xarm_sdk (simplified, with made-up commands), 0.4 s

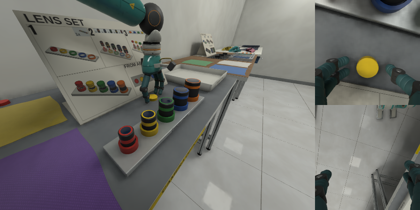R 412 -295 255, 1 0 -100, 0 100 0, 126, tips 0 -75 146, 12 74 147, -12 74 147. L 543 178 20, 0 0 -100, -99 15 0, 64, tips 0 41 146, 12 -40 147, -12 -40 147. Base. Head 20 32. Camera 189 31 210, 80 29 -53, 34 -94 0
right.set_servo_cartesian([411.9, -295.1, 254.9, -180.0, 0.4, -179.9])
right.set_gripper_position(850)
right.move_thumb(0.0, -74.9, 145.6)
right.move_index(11.5, 73.6, 146.7)
right.move_middle(-11.5, 73.6, 146.7)
left.set_servo_cartesian([543.1, 178.3, 19.6, 179.9, -0.2, -98.9])
left.set_gripper_position(433)
left.move_thumb(0.0, 41.2, 145.5)
left.move_index(11.5, -40.4, 146.7)
left.move_middle(-11.5, -40.0, 146.6)
base.move(0.0, 0.0, 0.0)
head.move(19.9, 32.0)

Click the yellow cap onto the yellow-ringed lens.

left.set_servo_cartesian([543.3, 178.2, 16.6, 179.9, -0.1, -98.9])
left.set_gripper_position(436)
left.move_thumb(0.0, 41.5, 145.5)
left.move_index(11.5, -40.7, 146.7)
left.move_middle(-11.5, -40.4, 146.7)
head.move(19.8, 32.0)
